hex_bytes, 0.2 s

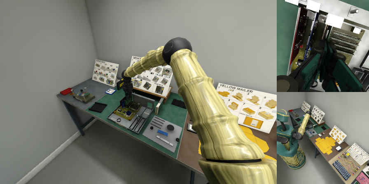R -94 596 765, 0 100 0, 88 0 -48, 1. Base. Head -10 35. Camera 728, 0 57 82, 100 0 0

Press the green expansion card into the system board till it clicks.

83C7FB853800800800FFF800800800800800
